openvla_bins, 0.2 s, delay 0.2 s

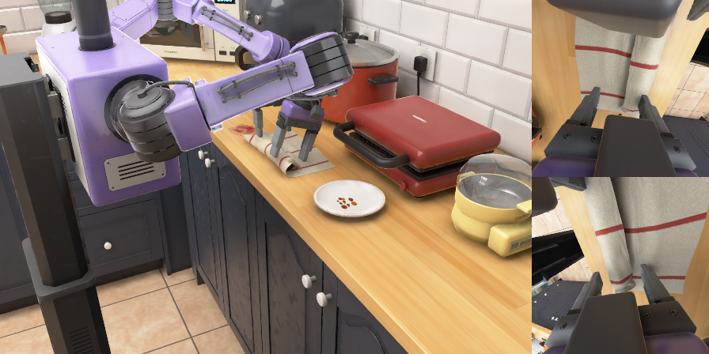R 56 -57 1309, -28 90 33, 88 10 47, 70. L 20 -127 1421, 4 88 47, -92 21 -32, 71. Base. Camera 606, -3 -88 -47

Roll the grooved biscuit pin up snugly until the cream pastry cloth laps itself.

127 119 127 138 139 108 135 137 126 132 128 128 128 191 128 128 128
